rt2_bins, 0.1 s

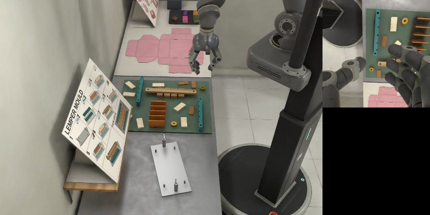R 304 257 329, 0 0 -100, 75 66 -1, 36, tips 0 -31 176, 30 29 178, 0 29 178, -30 29 178. Base. Camera -472 1307 1269, 52 -52 -68, -72 -70 -2

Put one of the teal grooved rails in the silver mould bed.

0 128 128 124 128 128 128 195 128 128 128 128 128 128 128 128 128 128 128 128 128 128 128
